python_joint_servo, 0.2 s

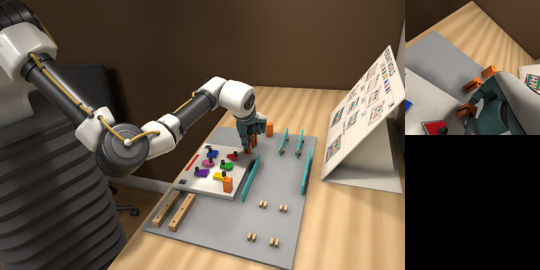R joints 7 42 94 52 -64 -17, 469 -429 60, -1 -2 -100, 95 32 -1, 7, tips 15 31 124, 16 60 125, 6 45 63, -10 43 56, -22 41 51. Torso joints 440. Base. Camera -185 -914 559, 60 63 -49, 68 -73 -10
arm.servo_j([0.114, 0.731, 1.639, 0.900, -1.122, -0.305])
arm.gripper.move(0.007)
arm.move_thumb(0.015, 0.031, 0.124)
arm.move_index(0.016, 0.060, 0.125)
arm.move_middle(0.006, 0.045, 0.063)
arm.move_ring(-0.010, 0.043, 0.056)
arm.move_little(-0.022, 0.041, 0.051)
torso.move(0.440)
base.move(0.000, 0.000, 0.000)

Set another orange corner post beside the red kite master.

arm.servo_j([0.114, 0.728, 1.636, 0.898, -1.121, -0.309])
arm.gripper.move(0.000)
arm.move_thumb(0.017, 0.043, 0.120)
arm.move_index(0.018, 0.048, 0.122)
arm.move_ring(-0.011, 0.043, 0.055)
arm.move_little(-0.021, 0.041, 0.052)
